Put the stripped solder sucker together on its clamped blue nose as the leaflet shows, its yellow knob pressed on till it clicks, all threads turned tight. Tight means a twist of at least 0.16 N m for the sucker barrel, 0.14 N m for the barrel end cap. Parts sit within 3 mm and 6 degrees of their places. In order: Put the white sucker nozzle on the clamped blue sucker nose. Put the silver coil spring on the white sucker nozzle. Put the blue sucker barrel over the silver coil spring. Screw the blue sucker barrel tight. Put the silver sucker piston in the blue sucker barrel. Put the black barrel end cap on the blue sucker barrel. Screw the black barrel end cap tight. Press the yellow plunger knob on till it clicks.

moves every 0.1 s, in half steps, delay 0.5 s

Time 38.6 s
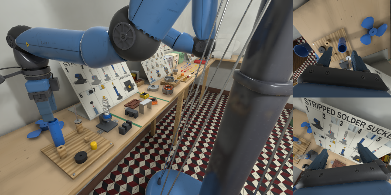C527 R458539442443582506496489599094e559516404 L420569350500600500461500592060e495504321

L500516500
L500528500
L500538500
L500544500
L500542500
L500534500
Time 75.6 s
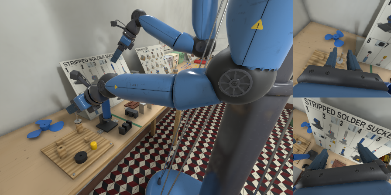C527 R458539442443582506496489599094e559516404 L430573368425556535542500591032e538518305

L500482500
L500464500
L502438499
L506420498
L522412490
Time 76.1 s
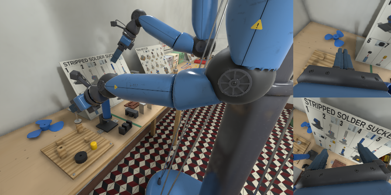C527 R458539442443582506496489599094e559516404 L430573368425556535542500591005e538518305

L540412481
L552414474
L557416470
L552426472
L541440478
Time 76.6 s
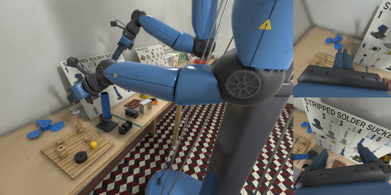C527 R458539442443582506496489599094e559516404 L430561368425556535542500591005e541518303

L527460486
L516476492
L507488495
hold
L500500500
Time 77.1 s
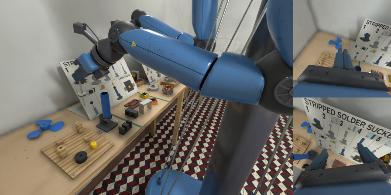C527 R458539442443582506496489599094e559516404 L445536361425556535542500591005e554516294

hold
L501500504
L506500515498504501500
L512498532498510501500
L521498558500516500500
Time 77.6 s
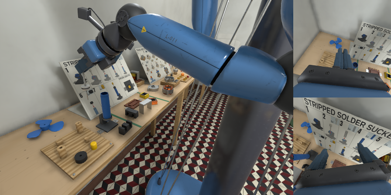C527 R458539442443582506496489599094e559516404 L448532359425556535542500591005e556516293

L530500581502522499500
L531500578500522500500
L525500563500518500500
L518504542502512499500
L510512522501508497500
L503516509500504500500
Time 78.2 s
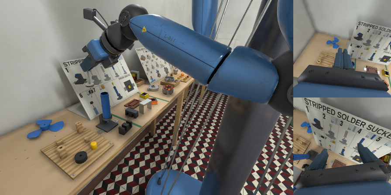C527 R458539442443582506496489599094e559516404 L451531366427556539548501588005e553516293

L501518502
L502528499
L500536500
L500542500
L499542498
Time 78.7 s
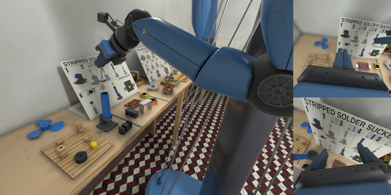C527 R458539443443582506496489599094e559516404 L456533381434556549560500580005e549517295

L501532497
L502520499
hold
L500502500
hold
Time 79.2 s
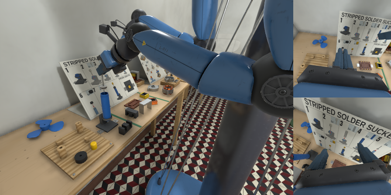C527 R458539442443582506496489599094e559516404 L456541382434556550560500580005e549517294

hold
L500510500
L500522500
L500524500
L500520500
L502512499
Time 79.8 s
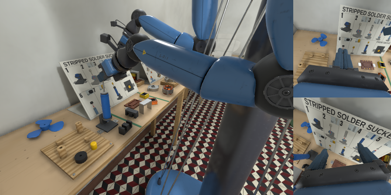C527 R458539442443582506496489599094e559516404 L456547382434556550560500580005e550517294

hold
hold
L500500500
L500500500499500498540
L500500500499500498540
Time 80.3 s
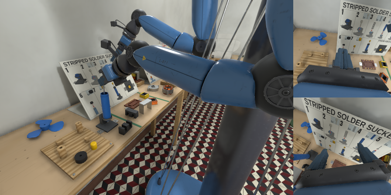C527 R458539442443582506496489599094e559516404 L456551382434556550560500580005e550517294

L500500500500500500540
L500500500500500500540
L500500500500500500540
L500500500500500500540
L500500500500500500532
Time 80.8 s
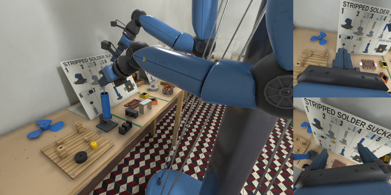C527 R458539442443582506496489599094e559516404 L457552382434556550560500580005e550517294

hold
hold
hold
L502498499
L508494493497496497500
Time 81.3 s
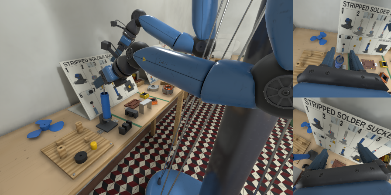C527 R458539442443582506496489599094e559516404 L457552382434556550560500580050e550517294

L516488486495492493500
L527480475491484488500
L535478462489476483500
L522492456488474479500
L504516454487474477500
L490536455489472476500
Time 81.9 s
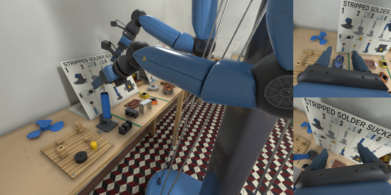C527 R458539442443582506496489599094e559516404 L457551381434557548559500581064e550517293

L481546454491472476500
L479550454491474476500
L481550454491474476500
L481548454494472477500
L482548456495472476500
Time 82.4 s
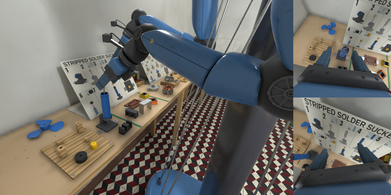C527 R458539442442582506496489599094e559516404 L463549371437572529542500591064e550517292

L483548455497474475500
L482546458497474475500
L482548458499472475500
L482548458501472474500
L482546458501474474500
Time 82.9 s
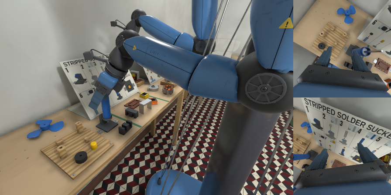C527 R458539442443582506496489599094e559516404 L458563358450586509517500599064e546518299

L483544459502474476500
L483544459504474477500
L484544461506474476500
L486538467505476479500
L488532473505482483500
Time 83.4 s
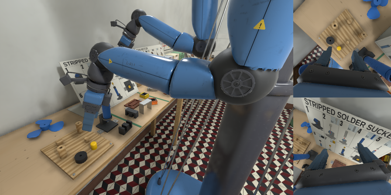C527 R458539442443582506496489599094e559516404 L453577346472596498491500600064e538518305

L493522481503488490500
L496512489502492495500
L498504494501496497500
hold
hold
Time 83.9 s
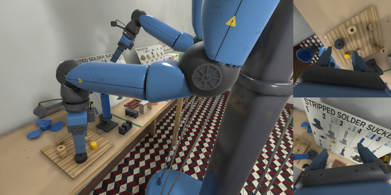C527 R458539442443582506496489599094e559516404 L448589336495600498467500594064e526517309

hold
L500510500
L502522499
L502530499
L500534500
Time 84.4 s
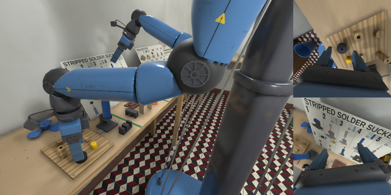C527 R458539442443582506496489599094e559516404 L447592333500600500461500592064e522516310

L500528500
L500518500
L500508500
hold
hold
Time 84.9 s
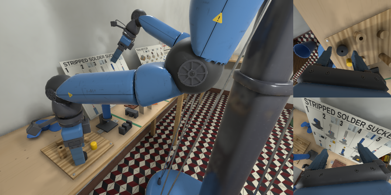C527 R458539442443582506496489599094e559516404 L447597333500600500461500592064e521516310

L500500500500500500465
hold
hold
hold
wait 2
L500496500
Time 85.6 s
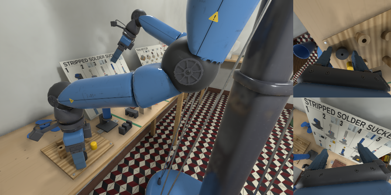C527 R458539442443582506496489599094e559516404 L447601333500600500461500592064e519515310

L501484502
L500468504500496500500
L495446517500486500500
L492430531501476497500
L490428542501470497500
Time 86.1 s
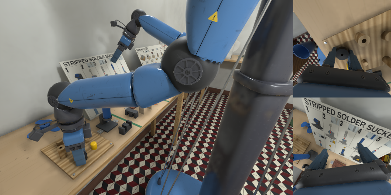C527 R458539442443582506496489599094e559516404 L447601333500600500461500592038e519515310

L488430547501466497500
L488430547501466497500
L487432545501466497500
L487432545501464497500
L488430547501464497500
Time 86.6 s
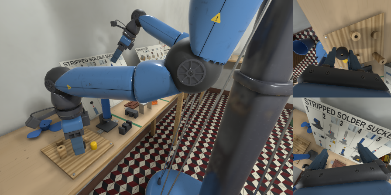C527 R458539442443582506496489599094e559516404 L446588337500600501449500586038e520515311

L488430547501466497500
L488432547504466499500
L488432547504464499500
L487434545502466499500
L489442538502472499500
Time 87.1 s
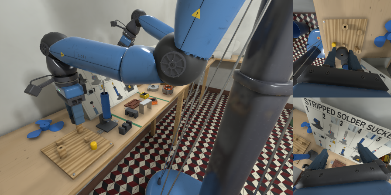C527 R458539442443582506496489599094e559516404 L443571349501600502426500567038e515513315

L492454531502476499500
L495468521501482497500
L497480514500490500500
L498490507500496500500
hold
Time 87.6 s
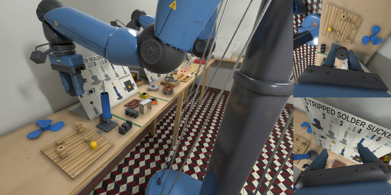C527 R458539442443582506496489599094e559516404 L439550363501600504407500537038e506509323

hold
hold
L513500506
L530500517
L552500532
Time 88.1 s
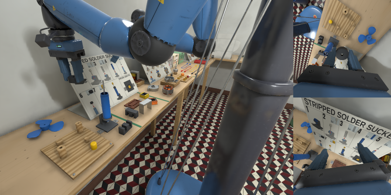C527 R458539442443582506496489599094e559516404 L438544367501600505403500526038e503507326

L570500540
L573500541
L563500537
L543504525
L526508514
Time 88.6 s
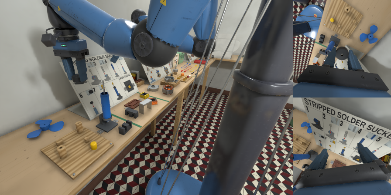C527 R458539442443582506496489599094e559516404 L442544370501600505403500526038e505508326

L511512507498500501500
L503518503496500501500
L502520499496500500500
L502518499496500501500
L500516500496500501500
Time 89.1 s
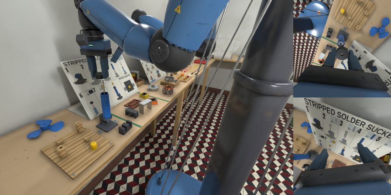C527 R458539443443582506496489599094e559516404 L458545380501600505403500526038e514511327

L500514500496500501500
hold
hold
hold
L500510500
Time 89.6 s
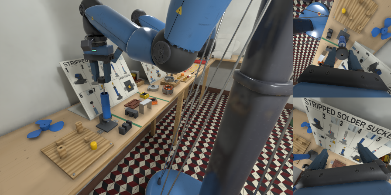C527 R458539442443582506496489599094e559516404 L459549380500600502403500526038e515511327

L500524500
L500534500
L502538499
L500534500
L500526500
L500516500
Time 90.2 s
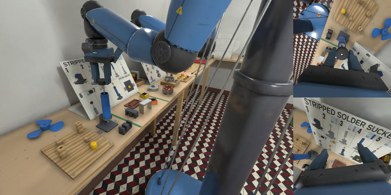C527 R458539442443582506496489599094e559516404 L458551380500600500403500526038e515511327

L500510500500508500500
L500506500500542500500
L500502500500576500500
L499502498500592500500
L499502498500598500500
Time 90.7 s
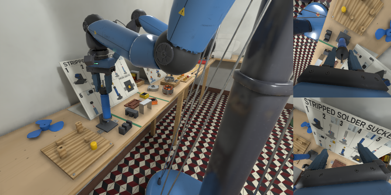C527 R458539442443582506496489599094e559516404 L458561380500600500403500526038e517512326

L502502499500598500500
L502502499500596500500
L501502497500596500500
L501502497500598500500
L501502497500598500500
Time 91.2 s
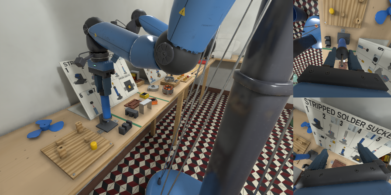C527 R458539442443582506496489599094e559516404 L458562380500600500426500568038e517512326

L501502497500590500500
L501502497500556500500
hold
hold
L501502497500500500500
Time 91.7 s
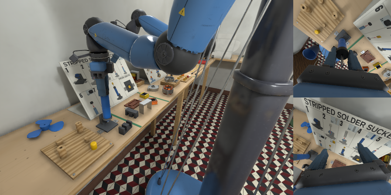C527 R458539443443582506496489599094e559516404 L458562380500600500519500598038e517512326

hold
L501502497500498500514
hold
hold
hold
L500500500500500500500
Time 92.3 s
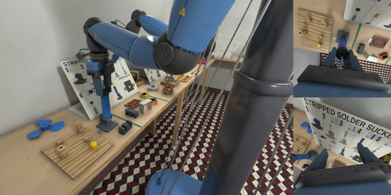C527 R458539443443582506496489599094e559516404 L458562380500600500551500586038e517512326

hold
L500498500500492500500
L500498500500454500500
L500500500500412500500
L500500500500394500500
L500498500500390500500
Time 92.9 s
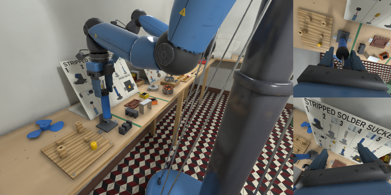C527 R458539442443582506496489599094e559516404 L458562380500600500551500586052e517512326

L500498500500390500500
L500500500500390500500
L500500500500390500500
L500500500500390500500
L500500500500390500500
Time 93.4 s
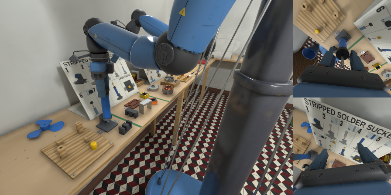C527 R458539442443582506496489599094e559516404 L458562380500600500488500599052e517512326

L500500500500392500500
L500500500500392500500
L501500502500390500500
L501500502500390500500
L500498500500390500500
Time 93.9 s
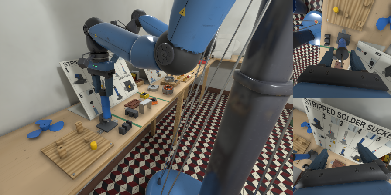C527 R458539442443582506496489599094e559516404 L458562380500600500408500539052e517512326

L500498500500390500500
L500500500500390500500
L500500500500390500500
L500498500500390500500
L500498500500392500500
